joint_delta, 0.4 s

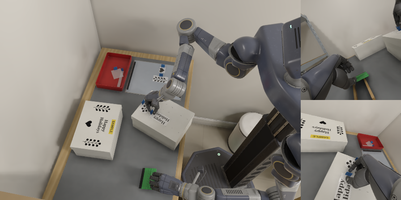R joints 58 82 -107 117 45 -83 125, 443 -236 141, 8 25 -97, 59 -79 -16, 5, tips 15 32 124, 16 62 126, 7 44 71, -10 41 64, -22 39 60. L joints -66 -15 55 99 64 -29 -41, 484 75 82, 40 -45 -80, -77 32 -56, 20, tips 15 -29 125, 21 -64 125, 4 -64 125, -12 -65 122, -27 -67 110. Torso joints 676. Base. Camera 587 380 1209, -12 -53 -84, -98 21 1

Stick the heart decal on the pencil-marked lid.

R512528519514532498491501t500498500i500501500m500500503r500499501l500500500 L501500500502497499503499t500500499i500500500m500500500r500500500l500500500 T499 B500500500
